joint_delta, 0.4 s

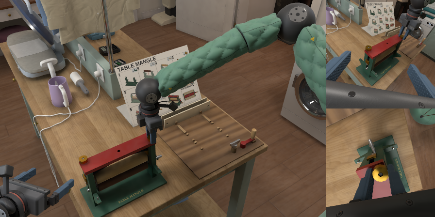R joints 126 13 -124 99 -56 64 169, 726 88 226, 0 0 -100, -98 20 0, 27. L joints -45 83 62 119 -47 49 -41, 629 471 365, 53 -76 -37, -82 -58 0, 110. Torso joints 687. Base. Camera 1 536 1032, 65 -45 -62, -58 -81 -1

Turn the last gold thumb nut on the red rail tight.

R501498499500502499510515 L500500500500499500500500 B500500500
